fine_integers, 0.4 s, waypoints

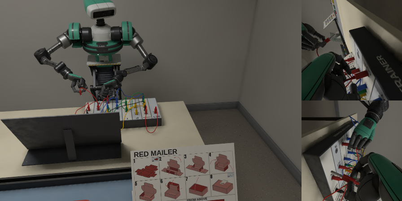R 601 -137 152, 74 13 -66, -16 99 2, 2, tips 18 34 107, 19 57 108, 7 45 63, -10 43 56, -22 42 51. L 605 32 98, 87 0 -48, 0 100 0, 12, tips 17 -28 107, 17 -66 108, 7 -43 74, -10 -41 66, -21 -39 59. Base. Camera 2169 111 924, -87 12 -48, 13 99 0
60138,-13692,15162,-1793,22826,1044,217,1781,3351,10673,1893,5661,10828,656,4475,6273,-1014,4340,5563,-2190,4159,5073,60525,3201,9773,-38,20765,0,1208,1731,-2777,10655,1724,-6630,10819,651,-4339,7380,-962,-4069,6625,-2089,-3906,5923,0,0,0

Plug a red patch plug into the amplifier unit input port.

60126,-13692,15164,-1790,22827,1050,0,1782,3769,10464,1950,5012,10534,657,4448,6337,-1022,4306,5566,-2113,4072,5145,60520,3187,9796,-55,20757,-23,399,1731,-3277,10654,1824,-6030,10819,651,-4346,7398,-967,-4084,6608,-2114,-3940,5888,-8,-11,5
